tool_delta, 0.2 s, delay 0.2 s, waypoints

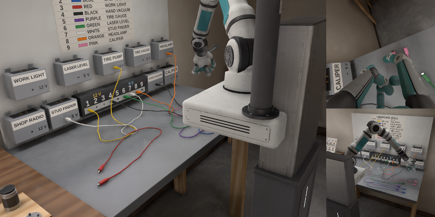R 222 376 1544, 21 78 59, -37 62 -69, 39, tips 0 28 99, 22 -7 147, 16 22 109, -16 22 108, -22 -6 146. Base. Camera 526, -2 36 93, 100 5 0

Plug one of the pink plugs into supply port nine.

R513534549490521515499t500500501i500500500m500500500r500500500l500500500 B500500500
